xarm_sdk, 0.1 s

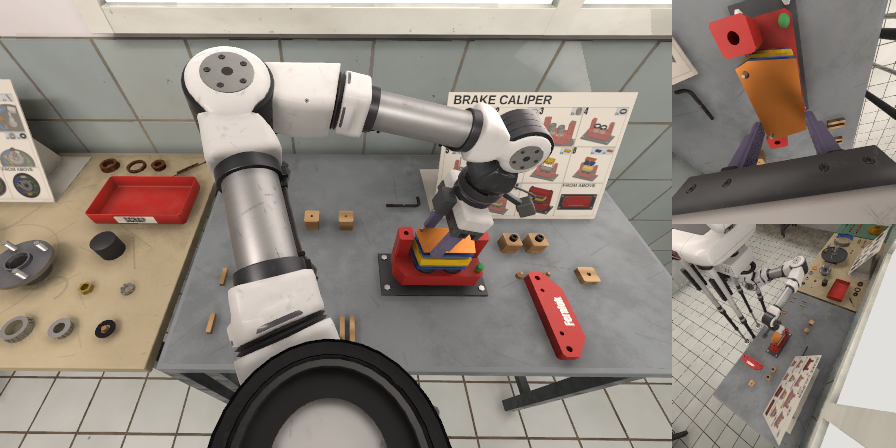R 565 -208 145, 2 24 -97, -100 6 0, 57. Base. Head -3 52. Camera 245 -4 605, 62 -3 -79, -5 -100 0
arm.set_servo_cartesian([564.6, -207.7, 145.0, -179.9, 13.7, -93.6])
arm.set_gripper_position(443)
base.move(0.0, 0.0, 0.0)
head.move(-2.9, 51.9)

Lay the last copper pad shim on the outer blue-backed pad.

arm.set_servo_cartesian([563.7, -208.6, 139.0, -180.4, 13.7, -93.7])
arm.set_gripper_position(535)
base.move(-0.1, 0.0, 0.0)
